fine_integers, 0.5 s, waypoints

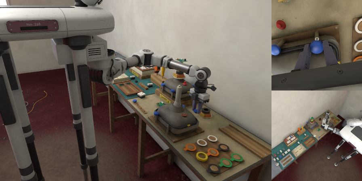R 743 -172 892, -1 0 -100, 0 -100 0, 28. Base. Camera -27 -864 1470, 42 80 -43, 89 -46 2
74253,-17229,89179,31371,64,-205,2820,0,0,0

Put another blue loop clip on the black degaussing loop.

74295,-17283,86281,31366,65,-187,1821,10,-7,-1
